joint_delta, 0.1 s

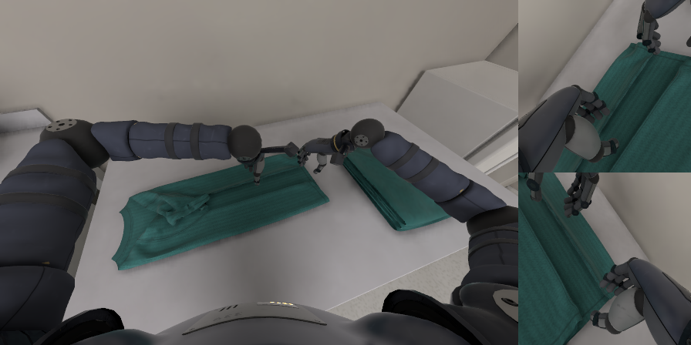R joints 46 55 -47 111 70 -65 -1, 517 -203 79, 0 0 -100, 71 71 0, 40, tips 15 19 124, 21 75 126, 4 74 126, -12 75 122, -27 77 109. L joints 87 21 -94 112 57 -82 87, 471 -18 98, -15 -1 -99, -98 13 15, 40, tips 15 -19 124, 21 -74 125, 4 -75 125, -13 -75 122, -27 -77 109. Torso joints 564. Base. Head -3 52. Camera 126 -4 549, 62 -3 -78, -5 -100 0

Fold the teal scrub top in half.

R493519505500570503400501t500501500i500500500m500499500r500500500l500500500 L495466501423499569388501t500500500i500500500m500500500r500500500l500500500 B500500500 E499500
